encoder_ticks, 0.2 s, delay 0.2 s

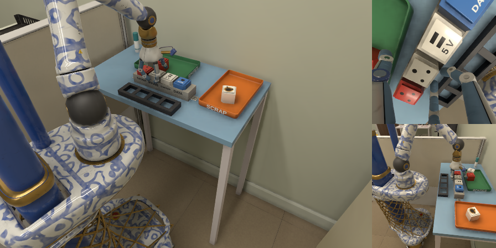R joints -69 26 -59 118 29 50 162, 429 133 934, 3 0 -100, -98 -21 -3, 76, tips 0 -94 141, 17 13 147, -19 11 147. Torso joints 506. Base. Camera -185 -598 1527, 55 49 -67, 66 -75 0
1259,2346,1374,3388,2377,2619,3892,76,0,-94,141,17,13,147,-19,11,147,506,0,0,2048

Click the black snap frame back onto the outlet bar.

1186,2321,1286,3373,2351,2674,3907,75,0,-93,141,17,13,147,-18,11,147,507,0,0,2048
